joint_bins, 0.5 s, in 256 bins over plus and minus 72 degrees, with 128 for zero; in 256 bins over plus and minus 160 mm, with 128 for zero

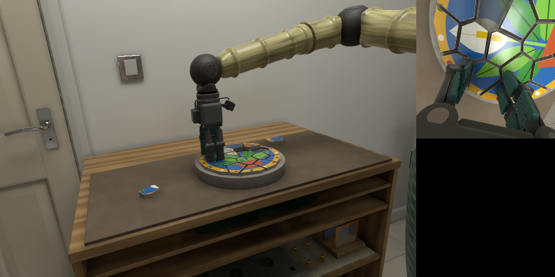R joints 102 27 76 106 98 79 7, 687 22 68, 0 0 -100, -94 35 0, 55. Torso joints 634. Base. Camera 74 440 343, 79 -53 -30, -57 -82 -7

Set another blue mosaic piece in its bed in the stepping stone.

129 122 128 125 131 128 148 125 128 128 128 128
